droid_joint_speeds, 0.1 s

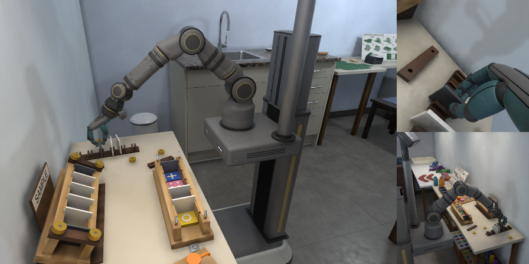R joints 6 40 -2 91 32 14 -39, 611 -43 59, 0 0 -100, 100 5 0, 9, tips 13 28 104, 20 50 105, 6 50 105. Torso joints 506. Base. Camera 505 902 540, -26 -86 -44, -96 29 1

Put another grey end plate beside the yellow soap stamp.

[0.01, 0.00, 0.00, -0.01, 0.00, 0.00, -0.01, 0.97, 0.001, 0.016, 0.000, 0.000, -0.012, 0.001, 0.000, -0.011, 0.000, 0.000, 0.000, 0.000, 0.00]
